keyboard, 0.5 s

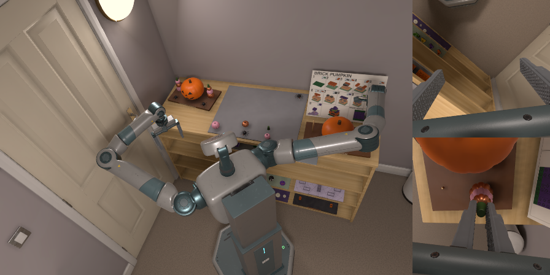R 639 1444 1126, 0 100 0, 48 0 88, 16. L -468 1288 1063, 0 100 0, -87 0 -49, 128. Base. Camera 1581, -16 76 63, 98 20 0

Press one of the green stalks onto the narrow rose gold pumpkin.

R> a1 f7 x16 L> a1
